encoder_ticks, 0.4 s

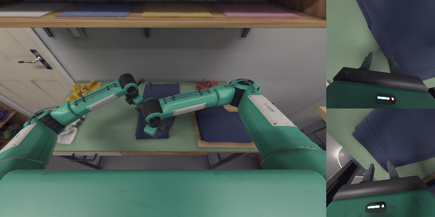R joints 77 13 -95 119 71 -92 42, 388 37 891, 7 -2 -100, 90 -44 7, 39. L joints 57 37 -64 110 57 -98 21, 569 165 891, 18 1 -98, -64 -76 -13, 47. Torso joints 641. Base. Head 0 52. Camera 131 1 1424, 61 0 -79, 0 -100 0
2921,2196,971,3398,2858,1005,2528,39,2695,2474,1320,3294,2696,933,2289,47,641,0,0,2048,2048,2640

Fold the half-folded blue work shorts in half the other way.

2930,2227,951,3423,2842,1022,2422,42,2687,2517,1277,3407,2713,938,2185,50,640,0,0,2048,2049,2639
